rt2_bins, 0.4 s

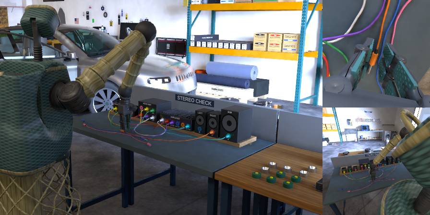R 623 -109 44, 0 0 -100, -98 21 0, 22. Camera -1292 -1556 711, 83 51 -22, 53 -85 1

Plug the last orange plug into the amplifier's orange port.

0 127 129 112 127 130 125 206
